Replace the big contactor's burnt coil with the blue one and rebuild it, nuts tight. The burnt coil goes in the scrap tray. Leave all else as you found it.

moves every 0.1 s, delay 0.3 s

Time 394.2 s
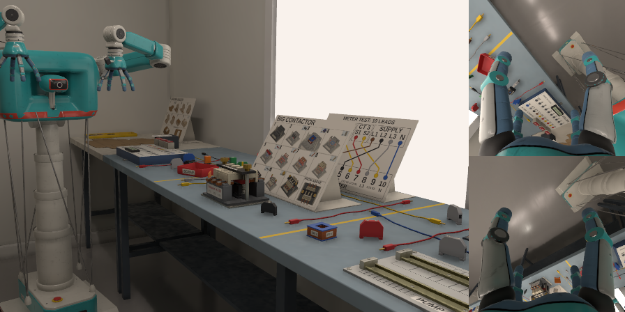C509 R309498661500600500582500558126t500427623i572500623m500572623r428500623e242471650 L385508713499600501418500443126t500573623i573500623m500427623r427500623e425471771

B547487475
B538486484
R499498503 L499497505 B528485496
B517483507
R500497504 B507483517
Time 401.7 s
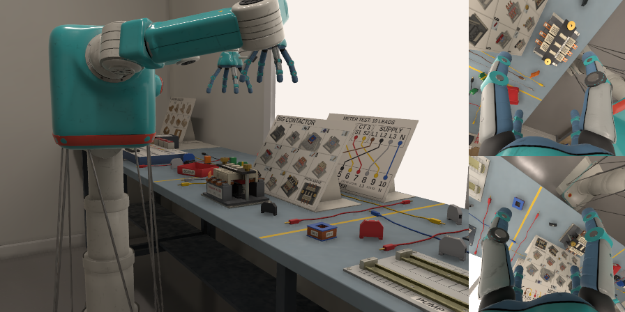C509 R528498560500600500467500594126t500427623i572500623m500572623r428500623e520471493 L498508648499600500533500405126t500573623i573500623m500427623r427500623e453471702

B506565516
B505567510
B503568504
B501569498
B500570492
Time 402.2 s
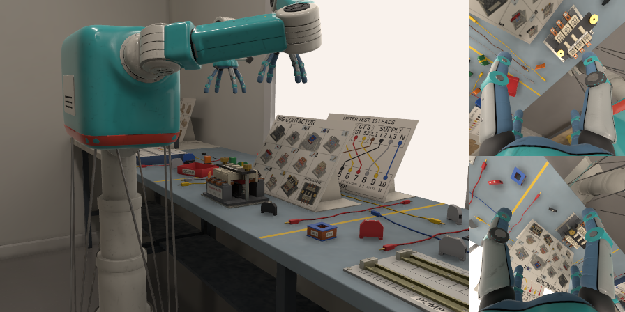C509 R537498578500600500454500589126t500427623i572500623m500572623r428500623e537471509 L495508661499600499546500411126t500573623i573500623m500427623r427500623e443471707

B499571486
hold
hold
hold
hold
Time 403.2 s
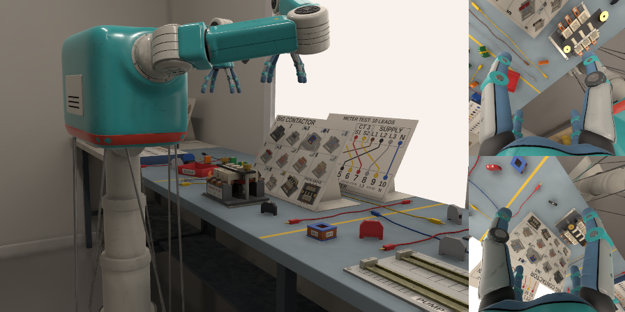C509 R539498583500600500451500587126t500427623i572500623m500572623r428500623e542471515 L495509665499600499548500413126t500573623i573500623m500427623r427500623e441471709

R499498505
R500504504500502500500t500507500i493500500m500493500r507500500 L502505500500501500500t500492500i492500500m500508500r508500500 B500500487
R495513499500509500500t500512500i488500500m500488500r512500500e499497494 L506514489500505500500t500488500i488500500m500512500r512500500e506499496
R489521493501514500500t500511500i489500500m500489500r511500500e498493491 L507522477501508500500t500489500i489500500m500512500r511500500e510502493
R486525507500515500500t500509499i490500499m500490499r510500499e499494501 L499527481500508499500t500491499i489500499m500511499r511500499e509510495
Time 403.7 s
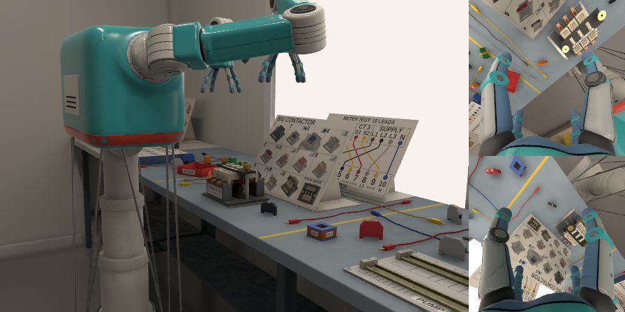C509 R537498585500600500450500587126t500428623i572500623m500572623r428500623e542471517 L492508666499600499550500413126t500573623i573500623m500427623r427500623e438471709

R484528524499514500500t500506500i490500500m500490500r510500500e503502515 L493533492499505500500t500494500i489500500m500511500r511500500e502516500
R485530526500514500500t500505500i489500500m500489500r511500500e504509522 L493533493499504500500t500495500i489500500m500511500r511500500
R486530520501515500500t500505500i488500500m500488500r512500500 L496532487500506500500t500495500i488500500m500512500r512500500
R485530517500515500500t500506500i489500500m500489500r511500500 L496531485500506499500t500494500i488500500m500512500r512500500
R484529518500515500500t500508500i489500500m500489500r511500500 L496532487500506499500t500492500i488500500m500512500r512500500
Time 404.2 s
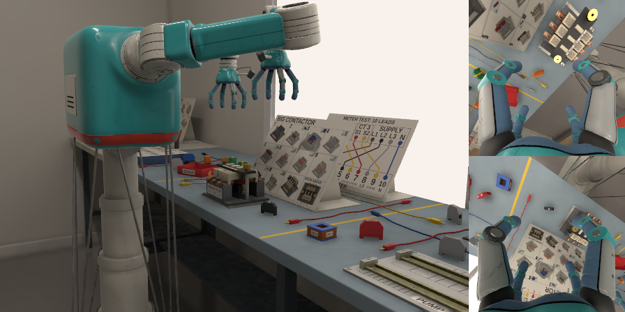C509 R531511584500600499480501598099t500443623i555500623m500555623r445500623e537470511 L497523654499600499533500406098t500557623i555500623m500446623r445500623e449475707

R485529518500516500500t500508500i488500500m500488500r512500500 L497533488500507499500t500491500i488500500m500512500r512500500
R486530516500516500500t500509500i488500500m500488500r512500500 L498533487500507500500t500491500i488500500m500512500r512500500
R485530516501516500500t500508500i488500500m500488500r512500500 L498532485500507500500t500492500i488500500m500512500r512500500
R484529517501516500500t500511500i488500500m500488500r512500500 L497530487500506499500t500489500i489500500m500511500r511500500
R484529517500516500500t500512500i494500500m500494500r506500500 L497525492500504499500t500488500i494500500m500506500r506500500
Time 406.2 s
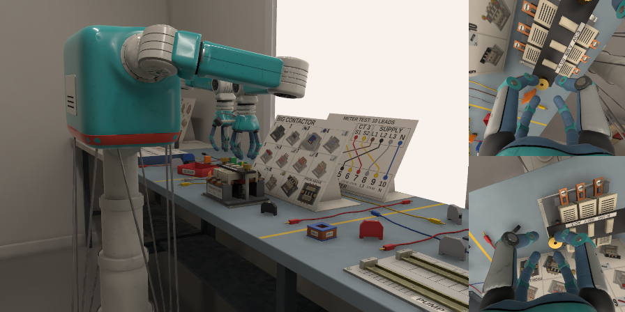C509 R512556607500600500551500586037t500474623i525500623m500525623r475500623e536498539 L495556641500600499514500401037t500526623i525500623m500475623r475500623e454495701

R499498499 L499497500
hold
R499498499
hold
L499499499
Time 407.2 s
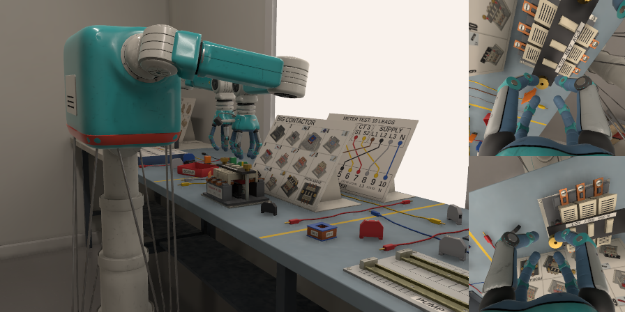C509 R512556607500600500551500586037t500474623i525500623m500525623r475500623e536498539 L495556642500600499514500401037t500526623i525500623m500475623r475500623e454495701

R500502504 L499503503
R500501504500499500500 L498503503500499500500
R500501504500499500500 L498503504
R501501504500499499500 L499503504501499500500
R501502504500498499500 L499503503
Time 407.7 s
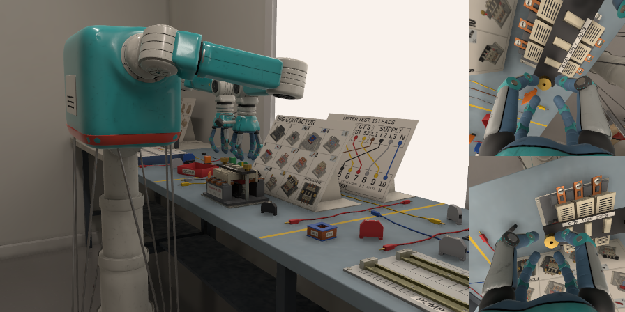C509 R512557610500600500549500587037t500474623i525500623m500525623r475500623e535498541 L494559643500600499515499401037t500526623i525500623m500475623r475500623e453496702

R500502504 L499503502500499500500
R499502503 L499504502
R499503501 L499504501
R500504500 L499504500
R500505499 L499504499
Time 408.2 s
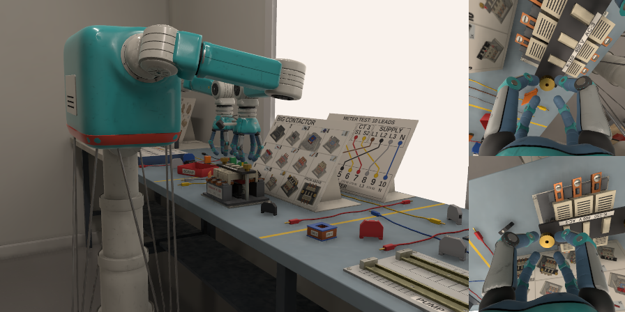C509 R513559612500600500547500588037t500474623i525500623m500525623r475500623e534499544 L494561645500600500517500401037t500526623i525500623m500475623r475500623e452497703

R499504499 L499504500
R499504500 L499504500
R499504500 L499505500
R499505499 L500505499
R499505499 L500504499
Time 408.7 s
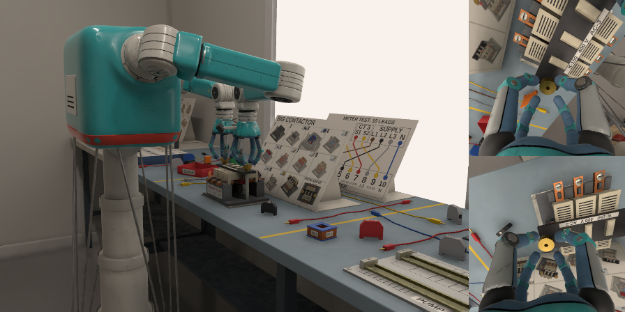C509 R513562612500600500547500588037t500474623i525500623m500525623r475500623e534500544 L494564646500600500517500401037t500526623i525500623m500475623r475500623e451498703

R499504500 L499504499
R499504500 L499504500
R499504500 L499504500
R499504499 L499505499
R499504499 L499505499
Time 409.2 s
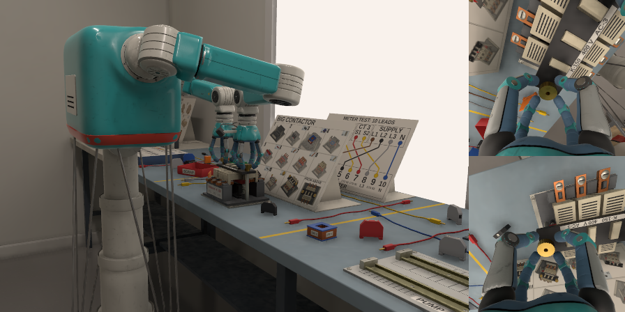C509 R513565613500600500548500588037t500474623i525500623m500525623r475500623e533503544 L494567646500600500517500401037t500526623i525500623m500475623r475500623e451500702

R500497500 L499498500 B500500500
R500496500 L499498500
hold
hold
hold
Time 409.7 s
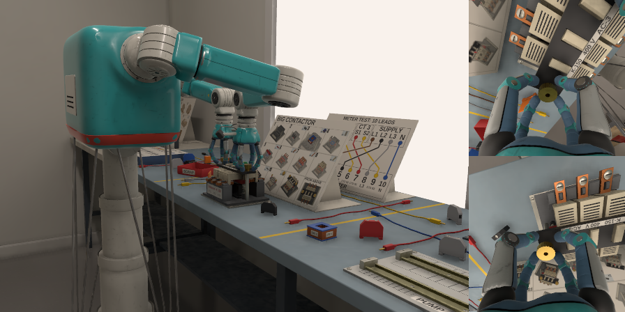C509 R513566613500600500547500588037t500474623i525500623m500525623r475500623e533503544 L494568646500600500517500401037t500525623i525500623m500475623r475500623e451501702

hold
hold
R499502500
R499504500
R499505499
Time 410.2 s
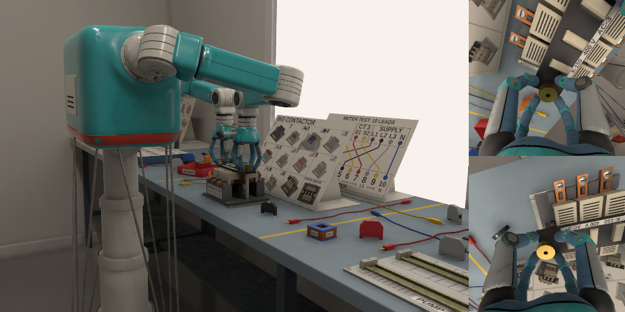C509 R513566613500600500548500588037t500474623i525500623m500525623r475500623e533503544 L494568646500600500517500401037t500525623i525500623m500475623r475500623e451501702

R499499499
hold
R500499500
hold
hold
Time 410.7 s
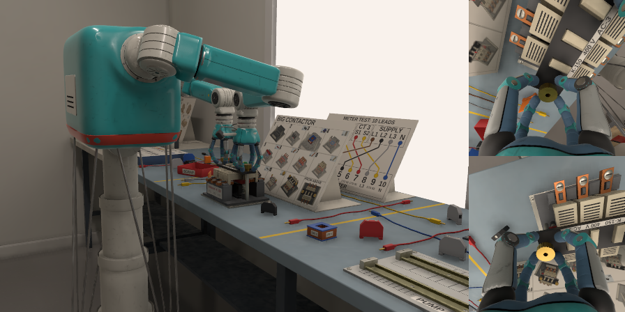C509 R513567613500600500547500588037t500474623i525500623m500525623r475500623e533504544 L494568645500600500517500401037t500525623i525500623m500475623r475500623e451501702

hold
R500495499t500507500i494500500m500494500r506500500 L499495500t500493500i493500500m500507500r507500500
R500493499i495500500m500495500r505500500 L499492500t500495499i496500499m500504499r504500499
R499494500t500508497i489500496m500489496r512500496 Lt500492497i488500496m500512496r512500496
Rt500514493i479500490m500479490r521500490 Lt500487493i481500490m500519490r520500490
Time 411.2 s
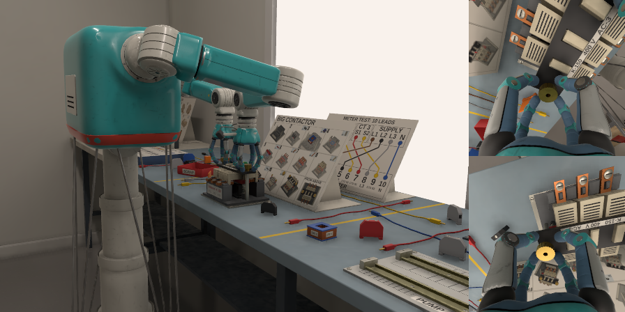C509 R513566612500600500547500588035t500475623i524500623m500524623r476500623e533503544 L494567646500600500517500401035t500524623i525500623m500476623r475500623e451501703

Rt500514493i479500489m500478489r523500488 Lt500482491i476500487m500524487r524500487
Rt500514493i481500490m500478489r524500487 L499498500i479500488m500518489r521500488
Rt500514493i481500490m500478488r525500486 Lt500485493i482500490m500514492r518500490
Lt500489495i487500494m500509496r513500494
hold
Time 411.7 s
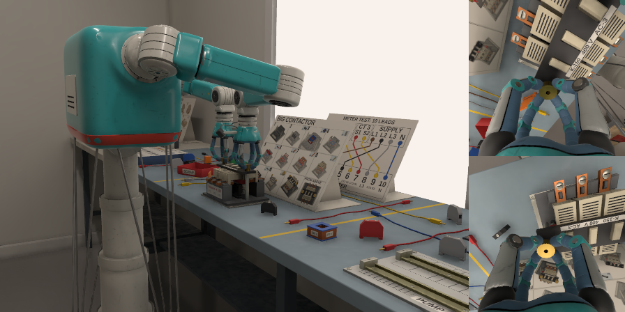C509 R513565612500600500547500588021t500483621i515500621m500517622r481500622e533503544 L494567645500600500517500401021t500520622i517500621m500486620r483500621e451500703

Ri481500489 Lm500510495
R499497499500488500500 L499498500500488500500
R499497499500466500500 L498498500500466500500
R499497499500451500500 L498498500500451500500
R499497499500446500500 L498498499500446500500t500487494i484501492m500513493r516501492
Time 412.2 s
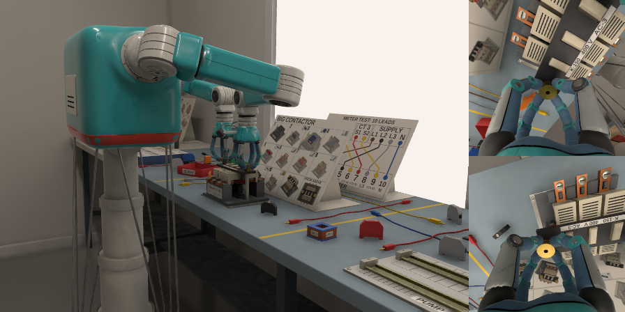C509 R513565612500600500541500591021t500483622i515500621m500517622r481500622e533502544 L494566645499600500523500403021t500520622i517500621m500485621r483500621e451500703

R500498499500445500500 L498498499500445500500t500485493i482501490m500515492r518501490
R500497499500445500500 L499498499500445499500t500487494i484501492m500513493r516501492
R500497499500446500500 L499498499500446499500t500488494i485501492m500512494r514501492
R500498499500446500500 L499498500500446500500t500490495i487501493m500511495r513501493
R501497499500445500500m499478487e501490503 L499498500500445500500i487501493r513501493
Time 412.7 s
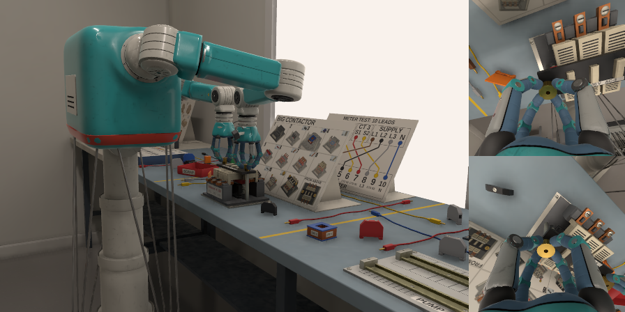C509 R513565612500600500447500585021t500483622i515500621m500517622r481500622e534499544 L494566645500600500594500465021t500519622i517500621m500485621r483500621e449506702

R501497500500445500500m499478487 L499498499500445500500t500489495i486501493m500512494r515501493
R501497500500445500500m499478487 L499498500500445500500t500487493i483501491m500515491r518501490
R501497500500446500500m498478487 L500498500500445500500t500485492i481501490m500517490r520501489
R501497500500446500500m498478487 L500498500500445500500t500484492i480501489m500518489r521501488
R500497501500445500500m498478487 L500498500500445500500i480501489r521501488
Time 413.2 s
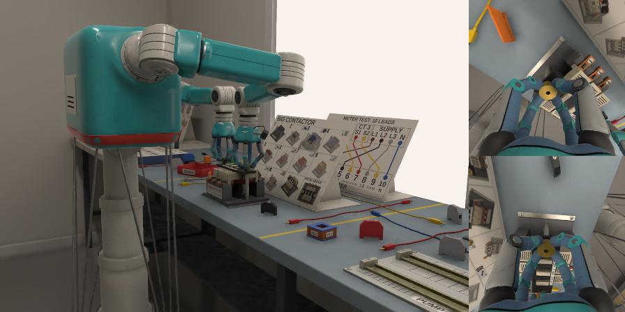C509 R514565612500600500400500509021t500483622i515500621m500517622r481500622e535495545 L494566644500600499585501553021t500519622i517500621m500485621r483500621e448511701

R500497501501445500500m498478487 L500498500500445500500t500485492i480501489r521501488
R500497501501446500500m498478487e500492503 L500498501500446500500i480501489r520501488
R500497501500458500500m498478487 L499498501500458500500i480501489r520501489
R500497501500479499500m498478487 L499498501500479500500i480501489r520501489
Rm498478487 Li480501488r520501488
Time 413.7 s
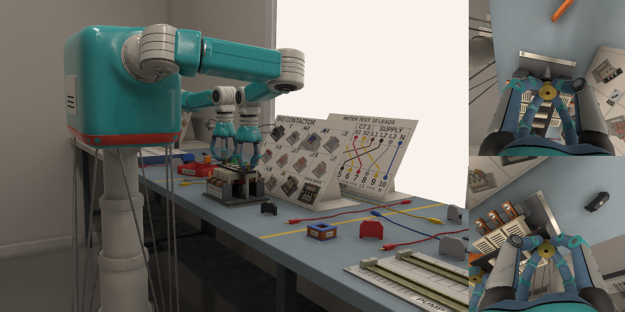C509 R514565612499600500440500420021t500483622i515500621m500517622r481500622e535493545 L495566644500600500498500600020t500519622i517500621m500485621r483500621e446519698

Ri481499489m498478487r525499485 Li480501488r520501488
Ri481499489m498478487r525499485 Li480501488r520501488
R499499500500500500500i481499489m498478487r525499485 L499499500500500500500i480501488r520501488
Ri481499489m497478487r525499485 Li480502489r520502489
Ri481499489m497478487r525499485 Li480502489r520502489
Ri481499489m497478487r525499485 Li480502489r520502489
Ri481499489m497478487r525499485 L499499500500500500500i480502489r520502489
Ri481499489m497478487r525499485 Li480502489r520502489
Ri481499489m497478487r525499485 Li480502489r520502489
Ri481499489m497478487r525499485 Li480502489r520502489
Rt500510495i486499493m498484492r518499491 Lt500489495i485501493m500513493r515501493
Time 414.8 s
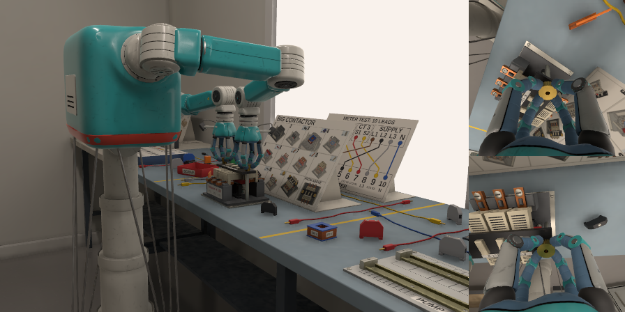C509 R514565612500600500465500406021t500483622i515500621m500517622r481500622e535491546 L495566644499600499469500595021t500519622i517500621m500485621r483500621e446522697

Rt500503499i496500498m499495498r506500498 Lt500497498i496500498m500504498r504500498
Rt500499500i501500500m500501500r499500500 Lt500501500i501500500m500499500r499500500
Rt500498500i502500500m500502500r498500500 Lt500502500i502500500m500498500r498500500
Rt500497500i503500500m500503500r497500500 Lt500503500i503500500m500497500r497500500
Ri502500500
Lt500501500
Rt500499500i502500500m500502500
R499499499500505500500t500498501i504500501r499500500 L499498499500506500500t500501500i503500500m500496501r497500500
R499498500500526500500t500497501m500502501r499500500 L499497500501526500500t500502501i503500501m500495502r497500501
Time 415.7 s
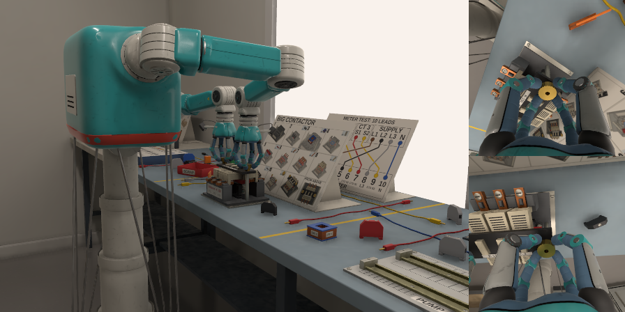C509 R514565612500600500465500406028t500479622i519500621m500521622r478500623e535491546 L495566644499600499469500595028t500523622i521500622m500482621r480500622e445522697

R499497500500546500500i504500501m500502501 L499497500501545500500i504500501m500495502r496500501
R499498500500553500500r499500500 L499498500500553500500m500496501
R499498500500554500500t500499500i502500501 L499499500500555500500t500501500i502500501r498500501
R499498500500555500500m500501500e500502499 L499498500500556500500
R499499499500556500500 L499498500500556500500
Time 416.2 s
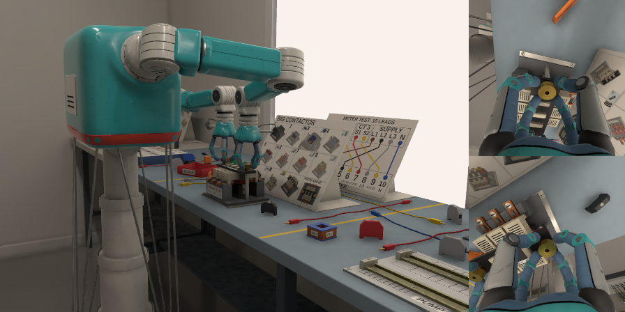C509 R514565612500600500420500440033t500476623i523500622m500523623r476500623e535493545 L494566644499600500525500597035t500525623i524500622m500476623r476500622e447517699

R499499499500555499500 L499498500500555500500
R498499500499555500500 L499498500500555500500
R498498500500555500500 L499499500500555500500
R499498500500556500500 L499499500500555500500
R500499499500556500500e499505500 L499498499500555500500
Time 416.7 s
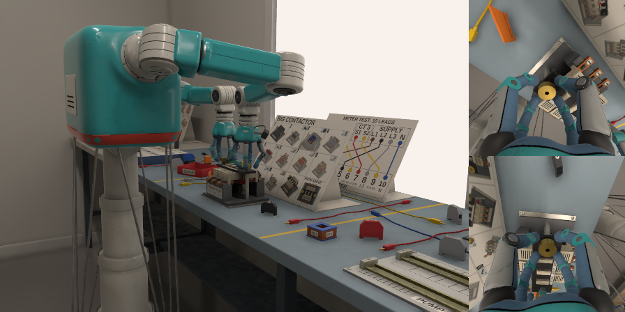C509 R514565612500600500407500538035t500476623i525500623m500524623r476500623e534496545 L494566645500600500596500527037t500525623i526500623m500475623r475500623e449509701

R500499499500555500500 L499498499500555500500
R499499499500555500500 L499499500500555500500
R499499499500555500500 L499499500501555500500
R499498500500555500500 L500498500500556500500
R499498500499550500500 L500498500500550500500
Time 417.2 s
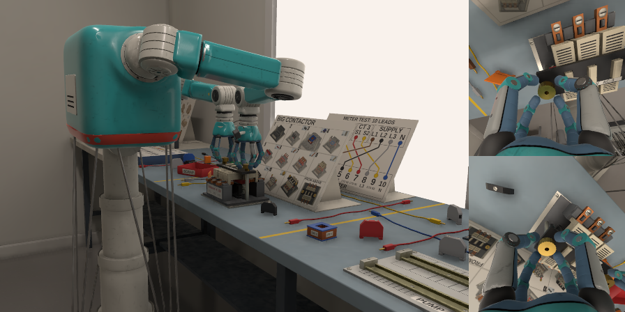C509 R514565612500600500486500599035t500476623i525500623m500524623r476500623e534500544 L494566645499600500572500431037t500525623i526500623m500475623r475500623e451503702

R499498500500530500500 L499499500500530500500
R499499500500510499500
hold
R499499500500500500500
Rt500505500i495500500m500495500r505500500 Lt500495500i495500500m500504500r505500500
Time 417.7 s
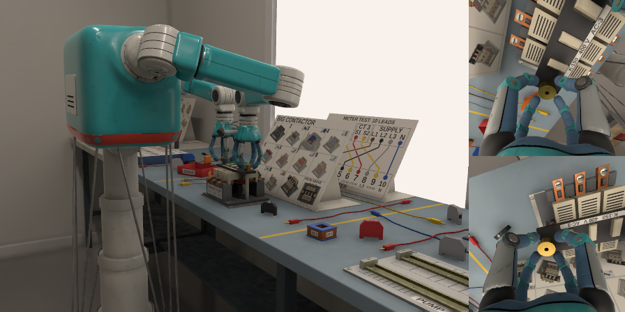C509 R514565612500600500551500586035t500476623i525500623m500524623r476500623e533503543 L494566645499600500512500401037t500525623i526500623m500475623r475500623e452499702

Rt500507500i493500500m500494500r506500500 Lt500491500i491500500m500509500r509500500
Rt500504499i493500498m500494498r506500498 Lt500496499i494500498m500505499r506500498
Rt500503500i496500500m500497500r503500500 Lt500498500i497500500m500502500r503500500
Rt500499500i495500500m500496500r502500500 Lt500501500m500504500r505500500
Rt500501500i498500500m500499500r501500500 Li501500501m500503501r504500501
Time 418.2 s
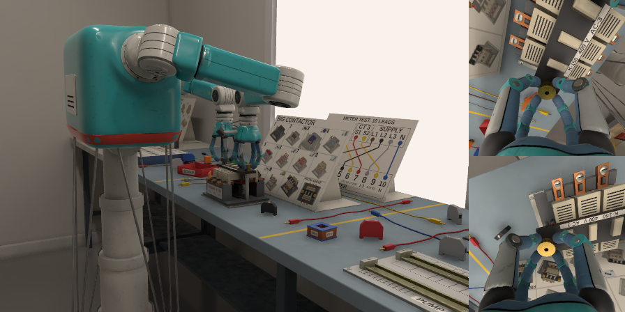C509 R514565612500600500551500586026t500481623i519500623m500520623r480500623e533503543 L494566645499600500513500401026t500520623i520500623m500481623r481500623e452499702

Rt500505497i492500496m500493496r508500496 Lm500504500r502500500
Rt500510495i487500492m500487493r514500493 Lt500497499i495500498m500503498r504500498
Rt500511494i485500491m500485492r516500492 Lt500493497i488500495m500509495r510500494
Rt500510495i485500492m500487493r514500493 Lt500491496i487500494m500511494r512500494
R499497499500495500500t500509496i486500493 L500498499500495499500
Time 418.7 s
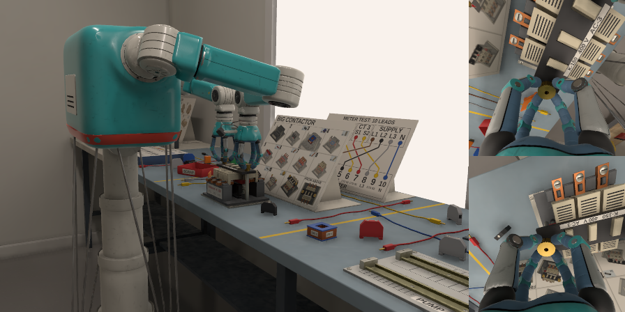C509 R514565612500600500551500586022t500481622i517500623m500517622r482500622e533503543 L494566645499600500513500401025t500520623i520500624m500482623r482500624e452499702

R499497499500475500500m500487494e502492501 L500498499500475499500t500493497i489500495m500510496
R499498500500454500500 L500498499500455500500
R499497500500446500500 L499498499500447500500t500492497i488500495m500511495r513500494
R499497500500445500500 L499498500500445500500t500494498i489500496m500510496r512500495
R499498499500445500500 L499498500500444500500t500494497m500510495
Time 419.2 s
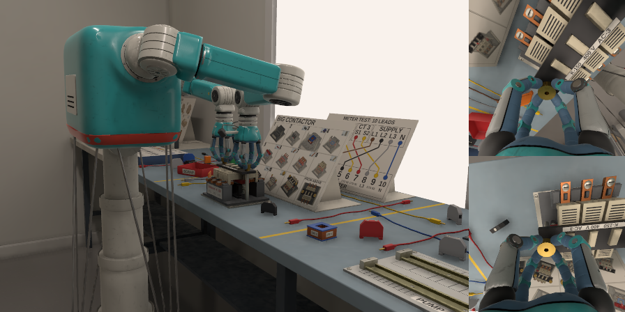C509 R514565612500600500528500596022t500482622i517500622m500517622r482500622e533502543 L494566645500600500537500407022t500519622i518500623m500483622r483500623e451500702

R499497500500445500500 L500498500500444500500i489500495
R499497500500444500500 L500498499500444499500t500493497
R499498500501445500500e501491502 L500498499500445499500
R499497500500445500500 L499498500500445500500
R499497500500445500500 L500498500500445500500
